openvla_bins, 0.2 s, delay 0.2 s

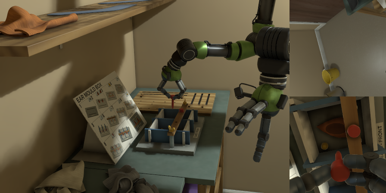R 123 10 1630, 6 95 32, 93 7 -37, 12, tips 0 -15 128, 12 15 130, -12 15 130. L 229 103 813, -48 84 -25, 53 51 68, 126, tips 0 75 145, 12 -74 147, -12 -74 147. Base. Camera 690, -5 -95 -31

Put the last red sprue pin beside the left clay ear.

130 140 108 128 122 126 0 128 128 128 128 128 128 128 128 128 128 128 128 128 128 128 255 128 128 128 128 128 128 128 128 128 128 128 128
